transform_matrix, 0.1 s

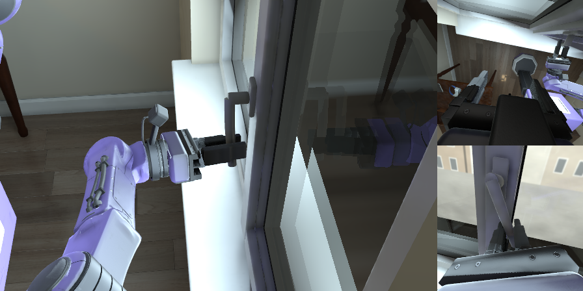R 531 150 1240, 99 15 -4, 16 -93 33, 20. L 428 370 1472, 0 0 -100, 0 -100 0, 94. Camera 419 -465 1911, 9 68 -73, 99 -11 2
right matrix: -0.010 0.157 0.988 0.531 0.330 -0.932 0.152 0.150 0.944 0.328 -0.043 1.240; gripper: 0.020
left matrix: 1.000 0.001 0.004 0.428 0.001 -1.000 0.004 0.370 0.004 -0.004 -1.000 1.472; gripper: 0.094

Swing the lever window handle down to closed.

right matrix: -0.006 0.176 0.984 0.538 0.109 -0.978 0.175 0.178 0.994 0.108 -0.014 1.229; gripper: 0.000
left matrix: 1.000 0.001 0.004 0.429 0.001 -1.000 0.005 0.370 0.004 -0.005 -1.000 1.471
